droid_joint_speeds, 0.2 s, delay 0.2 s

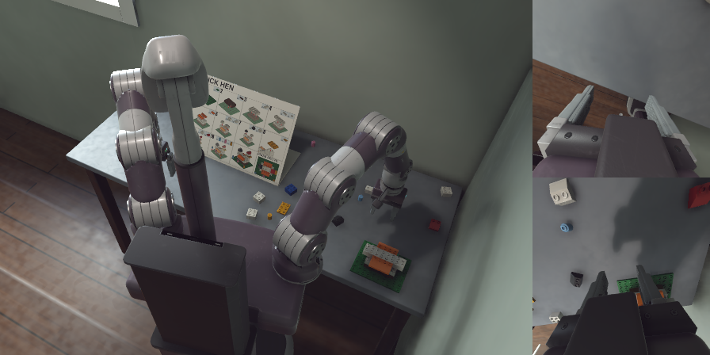R joints 33 33 28 90 -1 29 -19, 396 -412 89, -1 -1 -100, -24 -97 1, 53. L joints 27 29 25 100 0 25 -27, 393 359 100, 0 0 -100, 0 -100 0, 94. Torso joints 670. Base. Camera -538 -251 1252, 64 16 -75, 24 -97 0

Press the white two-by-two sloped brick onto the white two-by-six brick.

[-0.33, 0.65, -0.34, -0.79, -0.02, 0.47, 0.28, 0.43, 0.00, 0.00, 0.00, 0.00, 0.00, 0.00, 0.00, 0.00, 0.000, 0.000, 0.000, 0.00]
